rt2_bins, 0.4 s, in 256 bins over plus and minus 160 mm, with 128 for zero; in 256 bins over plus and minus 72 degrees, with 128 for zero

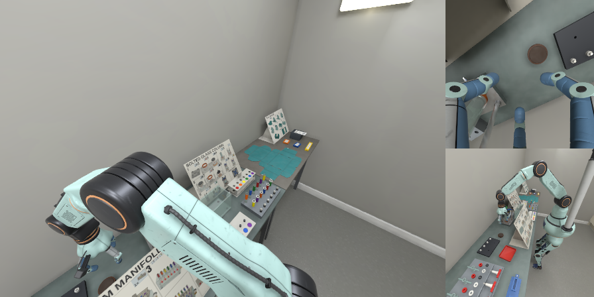R 516 238 167, -1 -1 -100, 88 48 -1, 70, tips 0 -43 146, 37 22 147, -37 22 147. Base. Camera 30 143 804, 57 -63 -53, -74 -67 0

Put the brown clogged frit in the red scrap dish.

0 130 165 75 129 128 192 129 128 128 128 128 128 128 128 128 128 128 128 128
